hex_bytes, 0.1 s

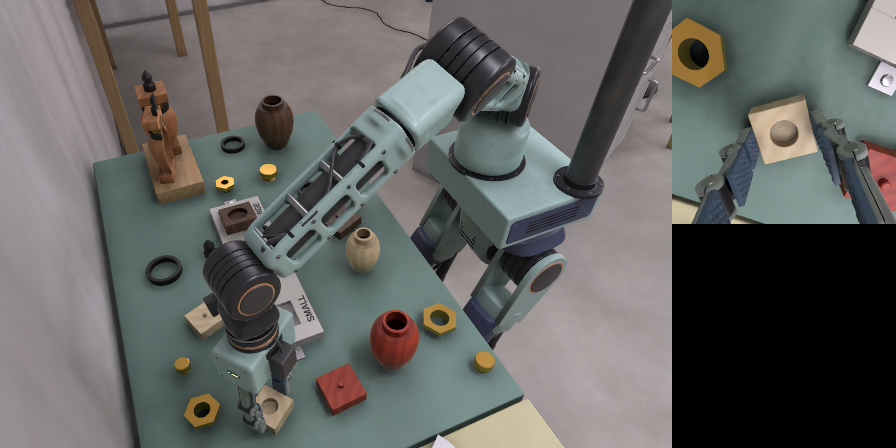R -102 730 368, 1 100 0, 48 0 88, 51. Base. Camera 1673, 0 70 71, 100 0 0

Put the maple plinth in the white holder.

80480B78E800800800B79800800800
